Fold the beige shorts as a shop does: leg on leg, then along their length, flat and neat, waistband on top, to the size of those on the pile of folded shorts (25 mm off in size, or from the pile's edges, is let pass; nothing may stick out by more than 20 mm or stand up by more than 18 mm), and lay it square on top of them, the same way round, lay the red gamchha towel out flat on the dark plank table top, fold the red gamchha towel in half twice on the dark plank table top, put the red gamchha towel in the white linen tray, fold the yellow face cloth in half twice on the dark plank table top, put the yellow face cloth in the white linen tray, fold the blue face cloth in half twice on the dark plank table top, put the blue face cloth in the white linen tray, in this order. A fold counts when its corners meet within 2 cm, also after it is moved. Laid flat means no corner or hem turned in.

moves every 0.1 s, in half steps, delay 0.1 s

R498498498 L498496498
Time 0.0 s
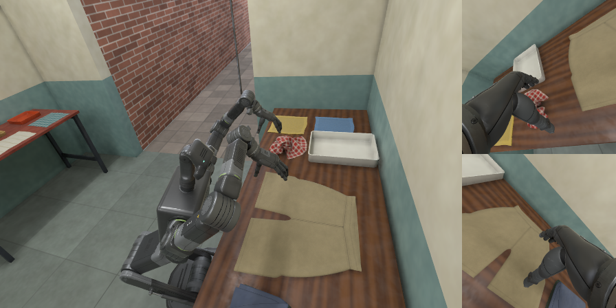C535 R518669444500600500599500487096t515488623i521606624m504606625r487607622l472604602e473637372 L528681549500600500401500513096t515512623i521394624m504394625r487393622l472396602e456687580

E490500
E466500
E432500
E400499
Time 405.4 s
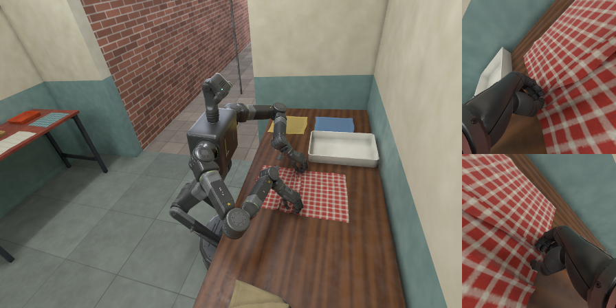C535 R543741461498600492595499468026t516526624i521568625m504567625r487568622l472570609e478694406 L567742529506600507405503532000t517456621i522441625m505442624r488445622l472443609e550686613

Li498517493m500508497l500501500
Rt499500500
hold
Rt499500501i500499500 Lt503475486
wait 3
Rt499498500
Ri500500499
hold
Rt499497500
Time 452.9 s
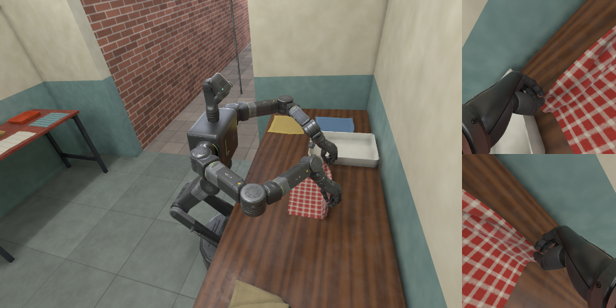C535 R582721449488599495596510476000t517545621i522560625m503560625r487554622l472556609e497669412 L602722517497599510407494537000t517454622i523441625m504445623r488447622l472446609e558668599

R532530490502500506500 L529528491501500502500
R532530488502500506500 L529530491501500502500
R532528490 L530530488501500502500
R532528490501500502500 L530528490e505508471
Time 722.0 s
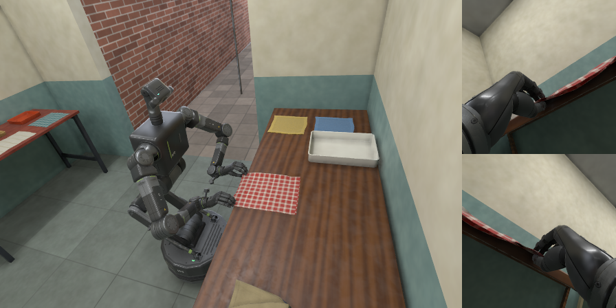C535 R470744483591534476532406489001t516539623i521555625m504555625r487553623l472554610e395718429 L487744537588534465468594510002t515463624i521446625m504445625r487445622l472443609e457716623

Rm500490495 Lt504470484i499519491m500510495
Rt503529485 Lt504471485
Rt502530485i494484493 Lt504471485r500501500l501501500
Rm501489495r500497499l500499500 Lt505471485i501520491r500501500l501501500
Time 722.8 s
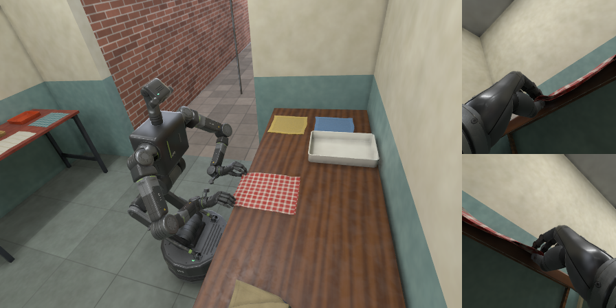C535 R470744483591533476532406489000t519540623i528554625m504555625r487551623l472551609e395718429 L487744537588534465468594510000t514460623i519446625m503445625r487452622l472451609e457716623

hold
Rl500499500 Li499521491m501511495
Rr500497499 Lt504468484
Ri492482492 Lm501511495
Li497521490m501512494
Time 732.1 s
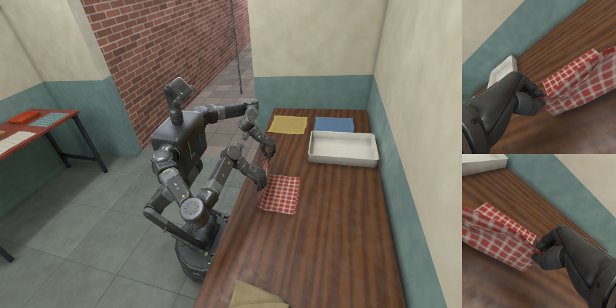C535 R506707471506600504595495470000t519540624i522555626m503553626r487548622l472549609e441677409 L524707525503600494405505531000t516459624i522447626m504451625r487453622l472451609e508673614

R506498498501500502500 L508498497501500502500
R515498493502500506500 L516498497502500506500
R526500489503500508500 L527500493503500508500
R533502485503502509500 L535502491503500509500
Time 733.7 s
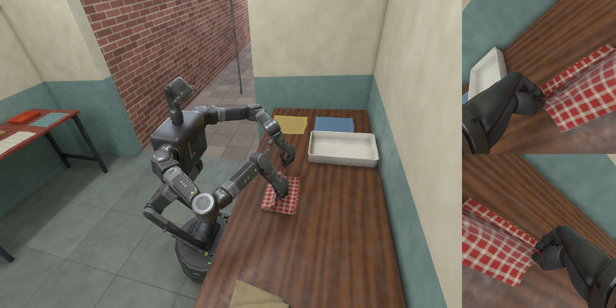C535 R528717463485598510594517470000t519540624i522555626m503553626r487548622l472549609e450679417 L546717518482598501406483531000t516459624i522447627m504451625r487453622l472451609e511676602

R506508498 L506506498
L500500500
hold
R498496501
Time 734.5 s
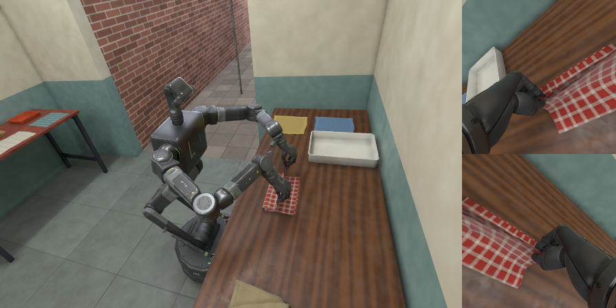C535 R530719463485598510594517470000t519540624i522555626m503553626r487548622l472549609e451680418 L548719518482598500406483531000t516459624i522447627m504451625r487453622l472451609e511676601

R498496501
hold
hold
hold
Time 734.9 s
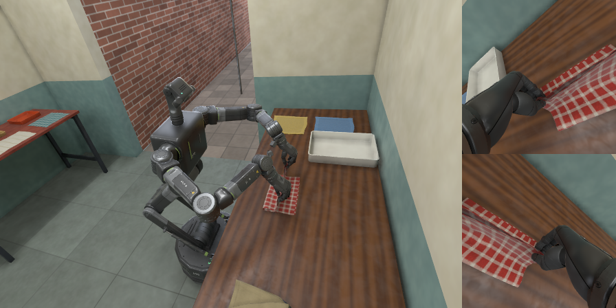C535 R530719463485598510594517470000t519540624i522555626m503553626r487548622l472549609e451680418 L547719518482598500406483531000t516459624i522447627m504451625r487453622l472451609e511676601

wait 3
R494488500 L494488502
R488478502e498486494 L489478504
R480466504e497480492 L481466506
R473460509499502498500 L473460509499498498500
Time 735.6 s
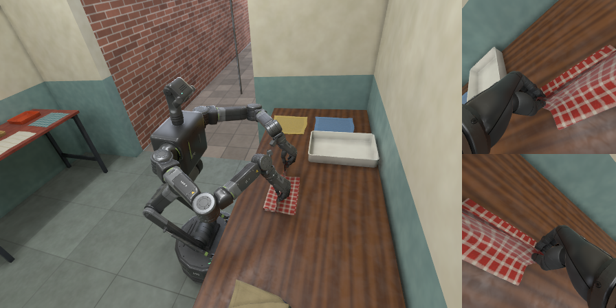C535 R529717463485598510594517470000t519540624i522555626m503553626r487548622l472549609e451679417 L547717518482598500406483531000t516459624i522447627m504451625r487453622l472451609e511675602

R470458510499502496500 L470458510499498496500
R466460511498500494500 L466460511498500494500
R461464511498498494500 L464464512498500494500
R459464511497500491500 L459466511497500492500
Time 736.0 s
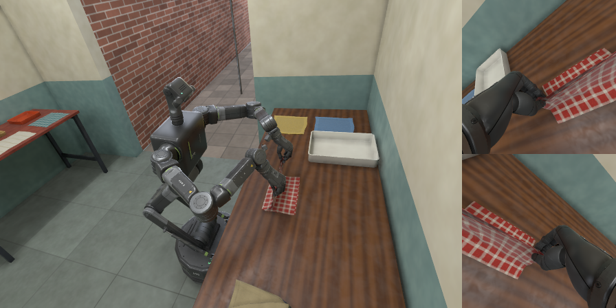C535 R524710465488599509594514469000t519540624i522555626m503553626r487548622l472549609e449676415 L542710520485599500406486530000t516459624i522447627m504451625r487453622l472451609e511673604

R456470514496500489500 L456470514496500489500
R453476516496500487500 L453474516496500487500
R449484517496500487500 L449482517495500485500
R447490518495500485500 L447490518495500485500e492496526
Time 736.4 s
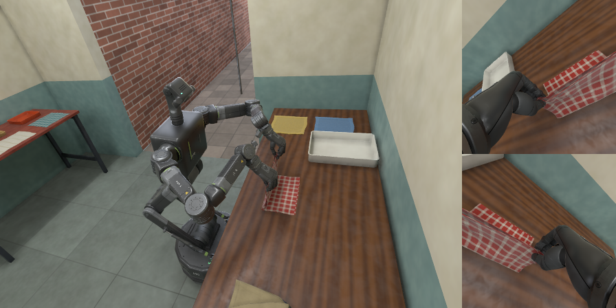C535 R516704467495600507595507469000t519540624i522555626m503553626r487548622l472549609e446675412 L534704522492600497405493530000t516459624i522447627m504451625r487453622l472451609e510671609

R451500516496500487500 L451502516496500487500
R456508514496500489500e482504489 L456508514496500489500
R470518510 L468516511
R481520506 L481520506
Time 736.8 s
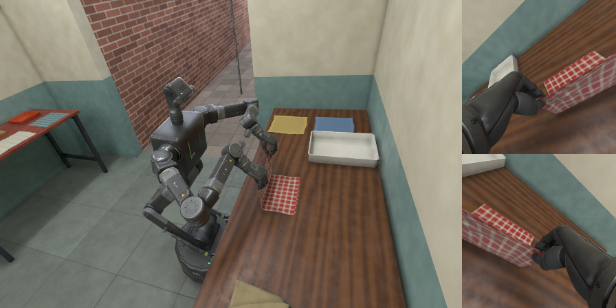C535 R507704470505600504595496469000t519540624i522555626m503553626r487548622l472549609e442676409 L525704525502600494405504530000t516459624i522447627m504451625r487453622l472451609e508671613

R491516503500500500500 L490516501
hold
hold
L496498501
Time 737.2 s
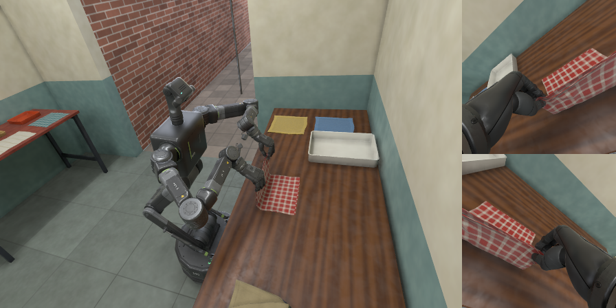C535 R505707471506600504595495469000t519540624i522555626m503553626r487548622l472549609e440677409 L522707526502600493405504530000t516459624i522447627m504451625r487453622l472451609e508673614

L498498501499500498500
hold
R498498501 L498498501
hold
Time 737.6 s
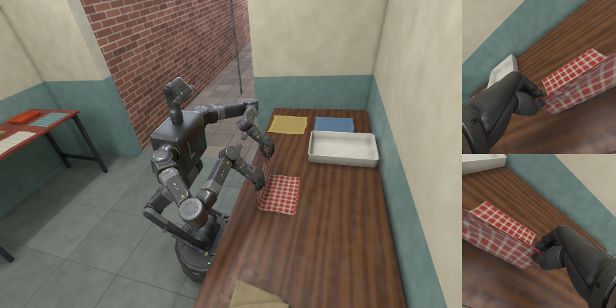C535 R505707471506600504595495469000t519540624i522555626m503553626r487548622l472549609e440677409 L522707526503600493405505530000t516459624i522447627m504451625r487453622l472451609e508673614

hold
hold
R498500501
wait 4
R506498498501500502500 L506498498501500502500
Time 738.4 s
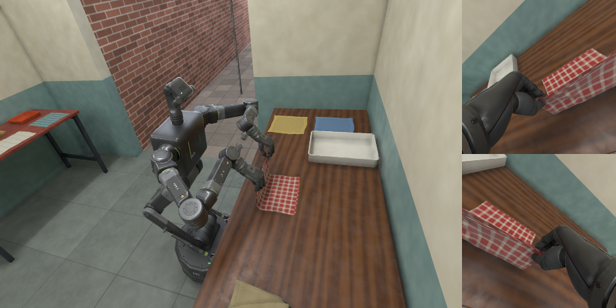C535 R505707471506600504595495469000t519540624i522555626m503553626r487548622l472549609e440677409 L522707526503600493405505530000t516459624i522447627m504451625r487453622l472451609e507673614

R513498496502498506500 L514500498502502506500
R523498492503498508500 L525500494503502509500
R528500491503500509500 L531502492504500511500
R532504489503500509500 L532504489504500511500
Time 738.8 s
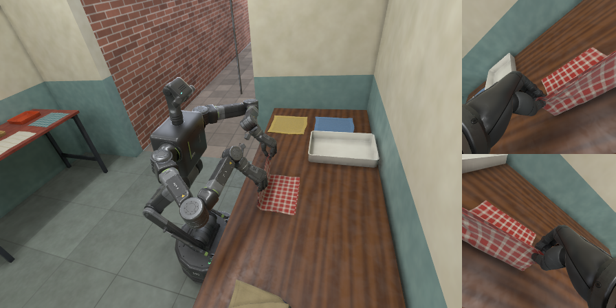C535 R508708470502600505595500469000t519540624i522555626m503553626r487548622l472549609e441677409 L526708525498600495405500531000t516459624i522447627m504451625r487453622l472451609e508673614

R530506490503500509500 L530508490503500509500
R530512490503500509500 L530512490503500508500
R528518491503500508500 L528518491503500508500
R528522491502500506500 L528522491502500506500
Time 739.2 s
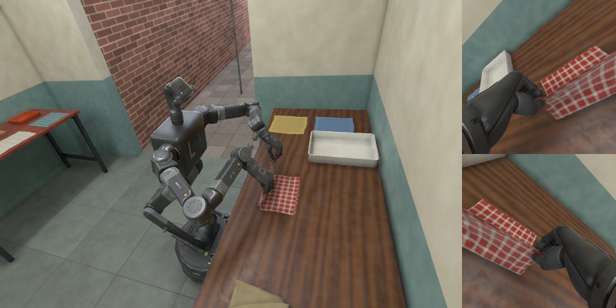C535 R514710468495600507595507469000t519540624i522555626m503553626r487548622l472549609e444677411 L532710523492600497405493531000t516459624i522447627m504451625r487453622l472451609e509673611

R528522491502500506500 L528522491502500506500
R526522489502500506500 L527522491502500506500
R527522491502500506500 L527522491502500506500
R527524491502500506500 L527522493502500506500
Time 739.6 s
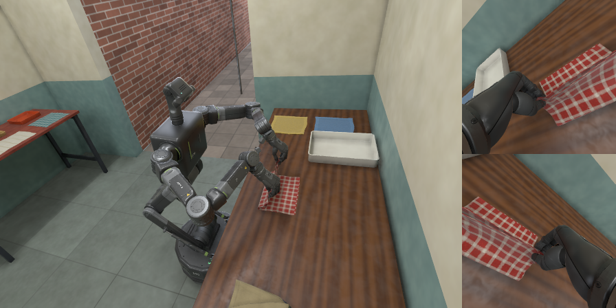C535 R520715466491599508595512470000t519540624i522555626m503553626r487548622l472549609e446679413 L538715521487599499406488531000t516459624i522447627m504451625r487453622l472451609e510675608

R527524491502500506500 L527522491502500506500
R525524492 L525524492e505502484
R523522492501500504500e511502509 L523524492501500504500
R519518494 L519520494
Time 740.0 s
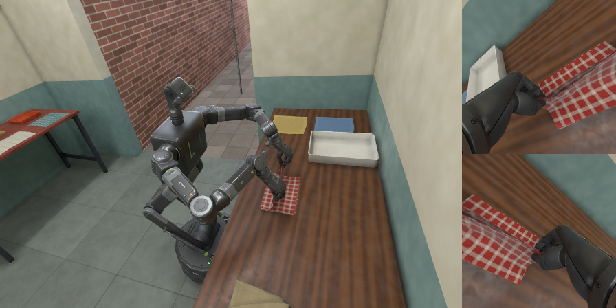C535 R525720464487599510594515470000t519540624i522555626m503553626r487548622l472549609e448681415 L543720519483599500406484531000t516459624i522447627m504451625r487453622l472451609e510677605

R515512495501500502500 L513514496501500502500
L506508500
hold
R498498501
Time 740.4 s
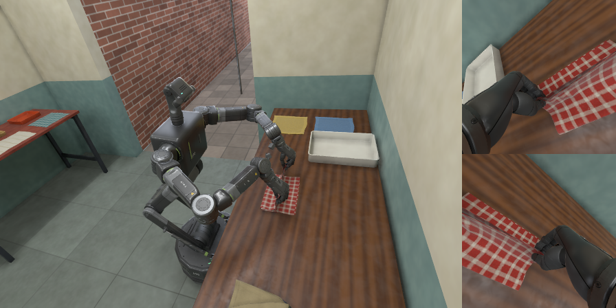C535 R528722463485598510594517470000t519540624i522555626m503553626r487548622l472549609e450681417 L546723518482598500406483531000t516459624i522447627m504451625r487453622l472451609e511677603

hold
hold
R504502499 L504502499
R509506497 L509506495
R515512495 L515512493
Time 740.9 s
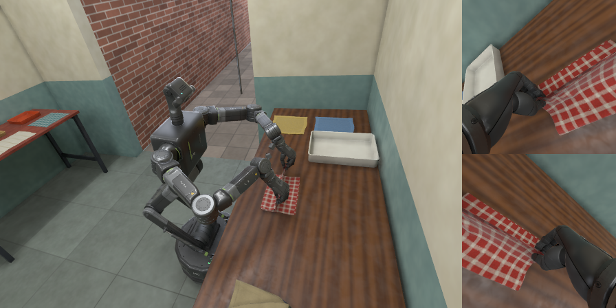C535 R528723463485598510594517470000t519540624i522555626m503553626r487548622l472549609e450681417 L546723518482598500406483531000t516459624i522447627m504451625r487453622l472451609e511677603

R521514493 L518514492
R523518492500502500500 L522518491500498500500
R522520495 L522518491
R520522496 L520520491
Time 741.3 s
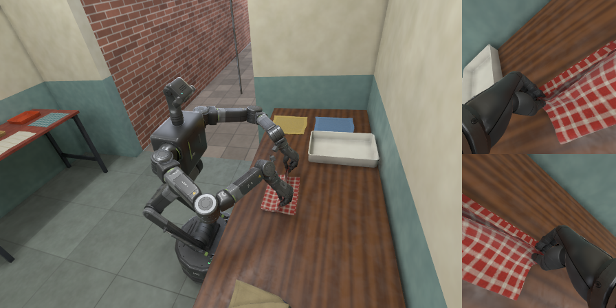C535 R533726462485598510594517469000t519540624i522555626m503553626r487548622l472549609e451682418 L550727516482598500406482530000t516459624i522447627m504451625r487453622l472451609e511679600

R519520494 L518520492
R519520494 L517522494
R517522494 L517522494501500497500
R515524495499500498500 L515522495499500496500
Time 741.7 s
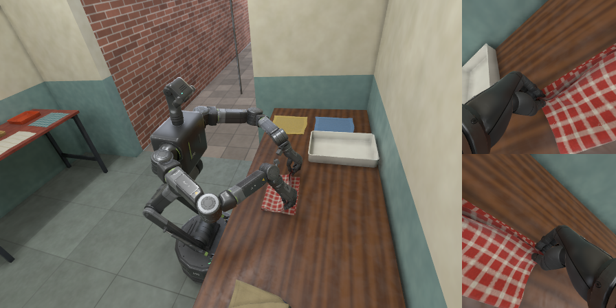C535 R537731461485598510594517469000t519540624i522555626m503553626r487548622l472549609e453684421 L554731515482598500406482530000t516459624i522447627m504451625r487453622l472451609e511681597

R513524496499500496500 L515524495499500496500
R513526496498500494500 L514526498498500494500
R512526498497500492500 L511526496498500494500
R509522497 L509522497498500494500
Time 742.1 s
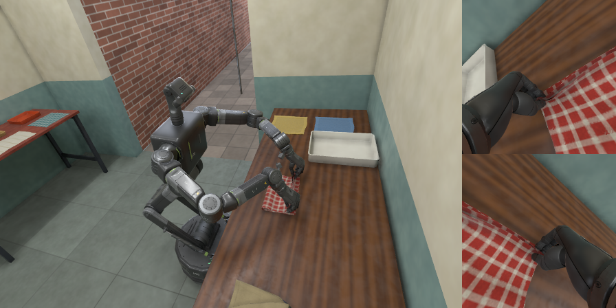C535 R540736459488599509594515469000t519540624i522555626m503553626r487548622l472549609e454687422 L558736514485599500406485530000t516459624i522447627m504451625r487453622l472451609e511683595

R506516498499500496500 L508514497499500496500
hold
L498502501
hold
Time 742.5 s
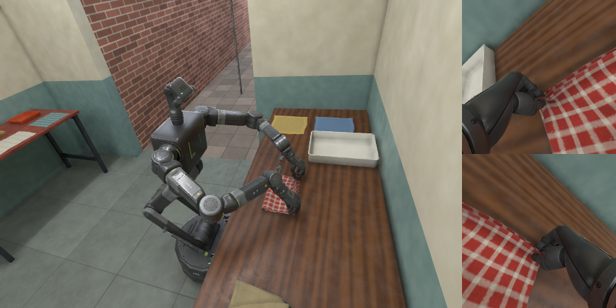C535 R541739459490599509594512469000t519540624i522555626m503553626r487548622l472549609e454689423 L559739513487599499406487530000t516459624i522447627m504451625r487453622l472451609e510685595

L498500501
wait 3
R500498500t501530485i498479491 Lt503469484i496522490m501508496
R500498500499500498500t499519492i498487494m501494496r500503500l500503500 L500498500499500498500t501480492i497514494m501503498r500497500l500497500
R502498499t497503499i500497498m501502499r500507500l500506500 L501498502t499497499i498501499m500495500r500493500l501494500
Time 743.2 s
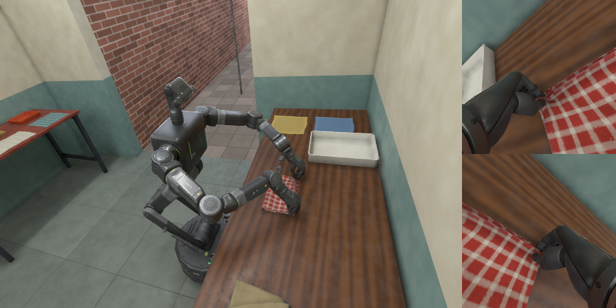C535 R542739459490599509594512469000t518540624i519555626m503553626r487548622l472549609e454688423 L559739513487599499406488530000t516459624i523447627m504451625r487452622l472451609e510685595

R502498499499500496500t497498501i502500499m501503500r500507500l500509500 L503498501499500496500t499502501i499499499r500493500l500493500
R504498499t497493501i501503499m501505499r500507500l500510500 L503498501499500496500t498508501i500495499m500490501r501493500l500491500
R504496499501500496500i501502499r500505500l500505500 L504498501499500496500t499505500i500499498m500495500r500497500l500496500
R504496499501500496500t499493500i501505500m500505500r500506500l500505500 L504498501499500496500t499507500i500494499m500494500r500494500l500494500
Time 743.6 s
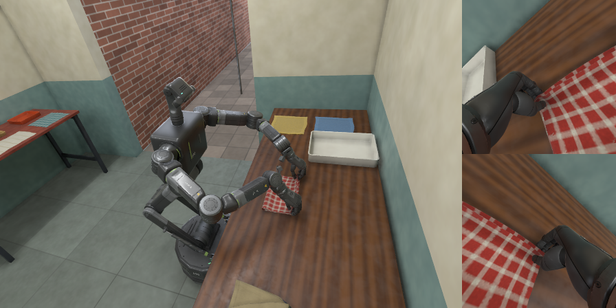C535 R542740459492599508595510469006t515536624i521557625m504558625r487556622l472560609e454689423 L560740514489599498405490530005t515463625i521443626m504443625r488444622l472442609e510686595

R504496499498500494500t500497500i500503500m500502500 L504496499498500494500t500502500i500498500m500499500r500497500l500497500
R504498499498500494500t500497500i500504500m500503500r500505500l500504500 L504496499498500494500t500504500i500495500m500496500r500494500l500494500
R504498499498500494500m500503500l500503500 L504496499498500494500i500498500
R506498498498500494500t500497500i500504500m500504500r500504500l500504500 L506498500498500494500t500504500i500496500m500496500r500495500l500496500
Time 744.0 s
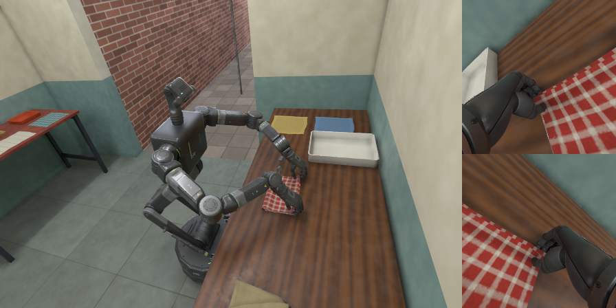C535 R544739458495600508595507469015t515532624i521562625m504562625r487562622l472564609e453689423 L561739513492600497405493531014t515468624i521438625m504439625r487438622l472436609e510686595

R506498498498500494500t500497500e502496499 L506498498498500494500r500498500
R506498498498500494500t500496500i500503500m500503500r500503500l500503500 L506498498498500494500t500504500i500496500m500496500r500497500l500497500
R506498498498500494500i500502500r500503500l500502500 L508498497498500494500i500498500m500498500
R508498497498500494500t500497500i500503500m500503500r500503500l500503500 L508498497498500494500t501504500i500497500m500496500r500496500l500496500
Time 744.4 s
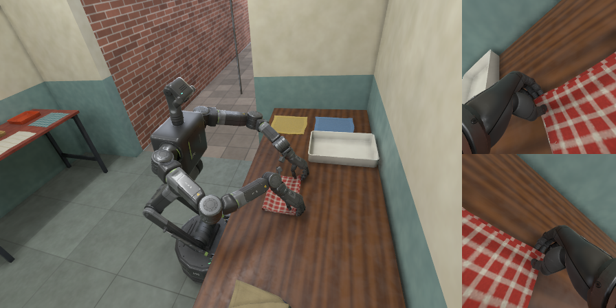C535 R545739458499600506595503469023t515528624i521566625m504566625r487566622l472568609e453689423 L563739513496600496405497531022t514472624i521434625m504434625r487434622l472432609e510686595

R509498497t500497500m500503500r500503500l500503500 L509498497
R511498496499500496500t500497500i500503500m500504500r500503500l500503500 L511496496499500496500t500503500i500496500m500496500r500496500l500496500e502494493
R515496495t500497500i500503500l500503500 L515496493t500502500
R519496494t501497500i500503500m500503500r500503500l500503500 L519496494t500503500i500497500m500497500r500497500l500497500
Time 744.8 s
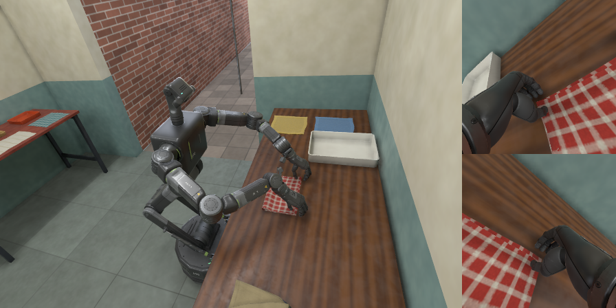C535 R548739457502600505595500469030t514525624i521569625m504570625r487570622l472572609e454689423 L565739512498600495405500531030t515476624i521431625m504430625r487430622l472428609e510686595

R521492493t501497500i500503500l500503500 L521494493i500498500r500498500
R519488494m500502500r500502500 L520488496t500503500i500498500m500498500r500498500l500498500
R513484496t500498500i500502500m500502500r500502500l500502500 L513482496i500498500m500498500r500498500l500498500
R508476497 L507476496t500502500
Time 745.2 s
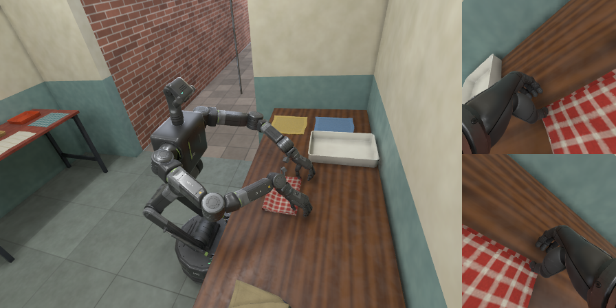C535 R552738456502600505595500469036t515522624i521572625m504573625r487573622l472575609e456688425 L570738511498600495405500531036t515479624i521428625m504428625r487427622l472425609e511685592

R504470499 L506470498
R502470499 L502470499
R500476500 L500474500
R500484500
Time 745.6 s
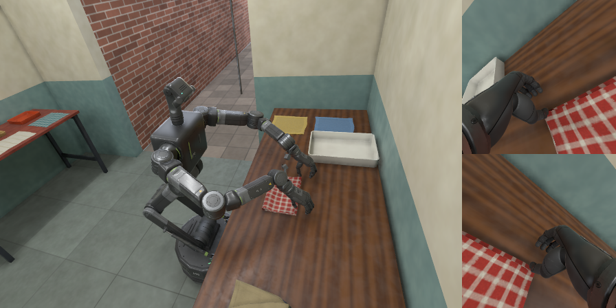C535 R553733455502600505595500469038t515521624i521573625m504574625r487574622l472576609e457686426 L571733510499600495405500531038t515480624i521427625m504426625r487426622l472424609e511683591

hold
hold
hold
R495496504498494501500t500499500 L491496503500498500500l500499500
R491496505499488503500i500501500m500501500r500501500l500501500 L482494504t500501500i500499500m500499500r500499500
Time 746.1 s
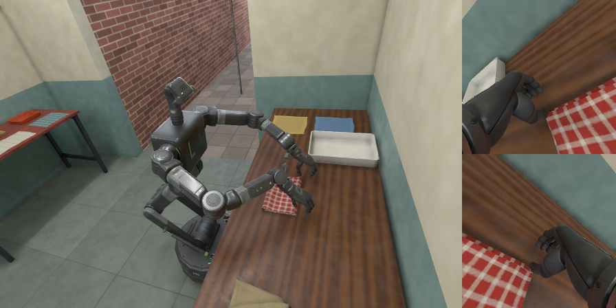C535 R553732455502600505595500469038t515521624i521573625m504574625r487574622l472576609e457685426 L571732510498600495405500531038t515480624i521427625m504426625r487426622l472424609e512683591

R487494504497482503500t500499500 L472492505503496501500
R483492506497478503500t500499500r500501500l500501500 L463492504505494503500t500501500i500499500m500499500r500499500l500499500
R481492506497474503500t500499500 L460492505505492503500
R481492506497474505500t500499500i500501500m500501500r500501500l500501500 L460494505505492503500t500501500i500499500m500499500r500499500e501492504
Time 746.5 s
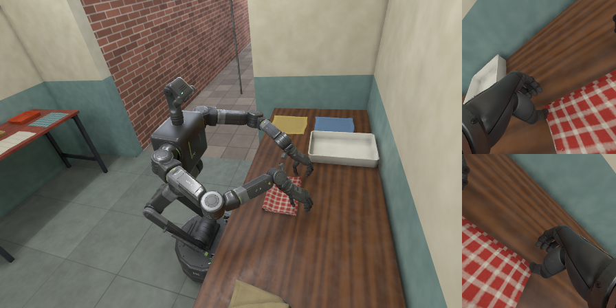C535 R551731456499600503598501482040t515520624i521574625m504575625r487575622l472577609e456685424 L565731511498600497404498527040t515481624i521426625m504425625r487425622l472423609e511683593

R483494506497474505500t500499500 L460496507505492503500
R483494506497474503500 L460494507505492503500
R481496506497474503500 L460496507505490503500
R481496506497474503500t500499500e495490491 L460496505503490503500t500501500l500499500
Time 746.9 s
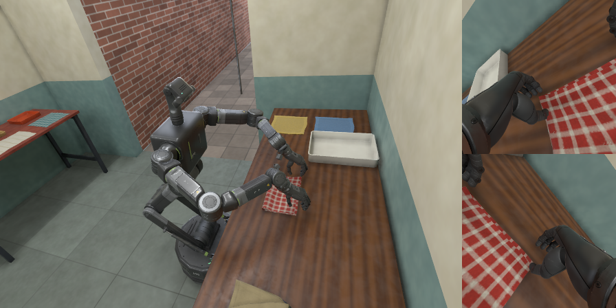C535 R548731457496600501600504500042t515519624i521575625m504575625r487576622l472578609e454684422 L558731512496600500402496522041t515481624i521425625m504425625r487424622l472423609e511682594

R482498508497474503500 L460498505503490503500
R483498506497474503500 L462496506503492503500
R482498508497474503500 L462498506504492505500
R482498508497472503500 L462498506504490505500
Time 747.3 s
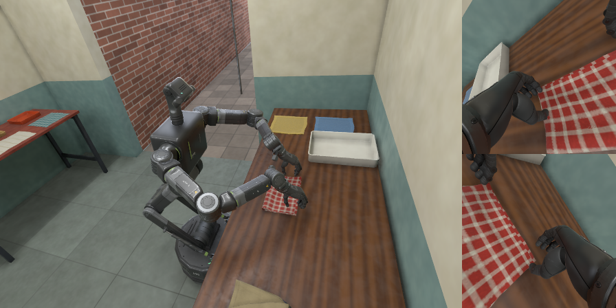C535 R544731458494600497598507517042t515518624i521575625m504575625r487576622l472578609e453683420 L550731513494600502401494515042t515482624i521425625m504424625r487424622l472422609e511682594

R482498508497474503500 L462500506501490504500
R481500506497474503500 L462500506501490504500
R481502506496474501500 L462502506501488504500
R483504506496474501500 L461502504503488503500e502500493
